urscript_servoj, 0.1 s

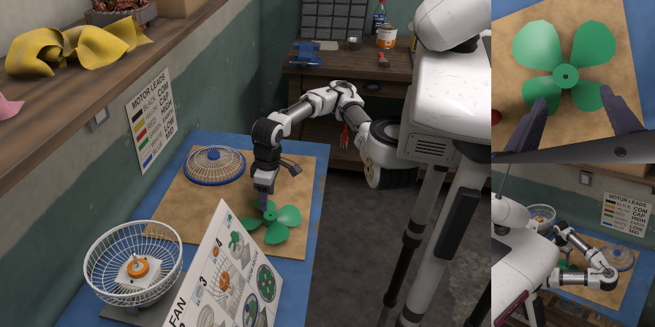R joints 66 91 -80 140 98 -95 72, 547 25 117, 0 1 -100, -6 100 1, 63. Torso joints 656. Base. Camera 284 803 850, 31 -74 -59, -93 -36 -3
servoj([1.1461, 1.5832, -1.3902, 2.4461, 1.7186, -1.6637, 1.2480])
rq_move(110)
set_torso([0.656])
set_base([0.000, 0.000, 0.0000])

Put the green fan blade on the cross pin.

servoj([1.1936, 1.5475, -1.4992, 2.4916, 1.6124, -1.6281, 1.1239])
